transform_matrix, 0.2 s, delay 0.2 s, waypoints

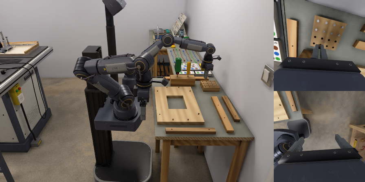R 206 -484 272, 0 0 -100, 0 -100 0, 110. L 632 257 89, 0 1 -100, 20 -98 -1, 6. Base. Camera 260 -1264 810, -9 86 -49, 100 10 -2
right matrix: 1.000 0.000 -0.002 0.206 0.000 -1.000 0.000 -0.484 -0.002 0.000 -1.000 0.272; gripper: 0.110
left matrix: 0.981 0.196 0.001 0.632 0.196 -0.981 0.010 0.257 0.003 -0.010 -1.000 0.089; gripper: 0.006
base: 0.000 0.000 0.000

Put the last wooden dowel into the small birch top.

right matrix: 1.000 0.000 -0.001 0.206 0.000 -1.000 -0.001 -0.484 -0.001 0.001 -1.000 0.272
left matrix: 0.980 0.197 0.004 0.570 0.197 -0.980 0.000 0.181 0.004 0.001 -1.000 0.091; gripper: 0.000
